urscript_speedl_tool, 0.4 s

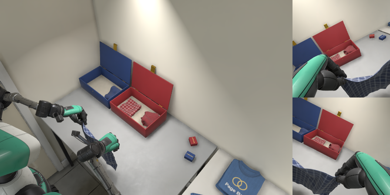R -191 927 570, -12 96 26, 67 -11 73, 0, tips 14 41 125, 22 48 125, 4 48 126, -12 47 122, -28 49 109. L -329 925 699, 26 96 -8, -68 13 -72, 0, tips 15 -42 125, 21 -52 126, 4 -50 126, -13 -47 122, -27 -49 110. Base. Camera 1205, -1 73 69, 100 1 0

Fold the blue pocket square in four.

speedl(in_tool([-0.011, -0.042, 0.024, 0.09, 0.00, 0.03]), a=5) # right
rq_move(255) # right
set_thumb([0.000, 0.000, 0.000]) # right
set_index([0.000, 0.000, 0.000]) # right
set_middle([0.000, 0.000, 0.000]) # right
set_ring([0.000, 0.000, 0.000]) # right
set_little([0.000, 0.000, 0.000]) # right
speedl(in_tool([-0.013, 0.044, 0.027, -0.09, -0.01, -0.03]), a=5) # left
rq_move(255) # left
set_thumb([0.000, 0.000, 0.000]) # left
set_index([0.000, 0.000, 0.000]) # left
set_middle([0.000, 0.000, 0.000]) # left
set_ring([0.000, 0.000, 0.000]) # left
set_little([0.000, 0.000, 0.000]) # left
set_base([0.000, 0.000, 0.000])
